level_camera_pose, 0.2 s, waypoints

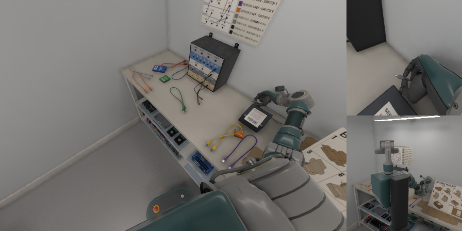R 499 575 500, -47 87 15, 31 1 95, 0, tips 16 37 105, 19 56 108, 6 44 65, -10 40 58, -21 40 53. Base. Camera 633, 0 82 57, 100 1 0
R625644375453587515531501595000t500500500i500500500m500500500r500500500l500500500 B500500500

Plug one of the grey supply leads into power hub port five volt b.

R618631379451586515533503594000t503504499i501495498m500500498r500501499l500501499
